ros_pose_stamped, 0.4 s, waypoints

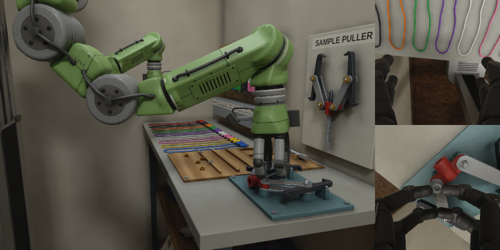R 489 -359 48, 7 -7 -99, 69 72 0, 10, tips 18 -13 131, 18 13 131, -18 6 130, -18 -6 129. L 393 355 119, 0 0 -100, 0 -100 0, 126, tips 18 74 147, 18 -74 147, -18 -74 147, -18 74 147. Base. Camera 153 -828 259, 30 94 -18, 95 -31 -1
right_pose: {position: {x: 0.4892, y: -0.3585, z: 0.0481}, orientation: {x: 0.371, y: 0.927, z: -0.018, w: 0.047}}
right_gripper: {position: 0.0099}
right_thumb: {thumb_x: 0.0185, thumb_y: -0.0133, thumb_z: 0.1307}
right_index: {index_x: 0.0184, index_y: 0.0126, index_z: 0.1314}
right_middle: {middle_x: -0.0184, middle_y: 0.0059, middle_z: 0.1297}
right_ring: {ring_x: -0.0184, ring_y: -0.0061, ring_z: 0.1295}
left_pose: {position: {x: 0.3932, y: 0.3548, z: 0.1189}, orientation: {x: -1.000, y: 0.000, z: 0.001, w: 0.000}}
left_gripper: {position: 0.1261}
left_thumb: {thumb_x: 0.0184, thumb_y: 0.0740, thumb_z: 0.1466}
left_index: {index_x: 0.0184, index_y: -0.0741, index_z: 0.1465}
left_middle: {middle_x: -0.0184, middle_y: -0.0741, middle_z: 0.1465}
left_ring: {ring_x: -0.0184, ring_y: 0.0741, ring_z: 0.1465}
base: {forward: 0.0000, left: 0.0000, turn_left: 0.000}

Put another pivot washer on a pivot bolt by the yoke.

right_pose: {position: {x: 0.4889, y: -0.3589, z: 0.0399}, orientation: {x: 0.370, y: 0.927, z: -0.018, w: 0.048}}
right_gripper: {position: 0.0000}
right_thumb: {thumb_x: 0.0185, thumb_y: -0.0089, thumb_z: 0.1283}
right_index: {index_x: 0.0184, index_y: 0.0045, index_z: 0.1274}
right_middle: {middle_x: -0.0184, middle_y: 0.0015, middle_z: 0.1271}
right_ring: {ring_x: -0.0184, ring_y: -0.0022, ring_z: 0.1275}
left_pose: {position: {x: 0.3931, y: 0.3550, z: 0.1189}, orientation: {x: -1.000, y: 0.000, z: 0.001, w: 0.000}}
base: {forward: 0.0001, left: 0.0000, turn_left: 0.000}
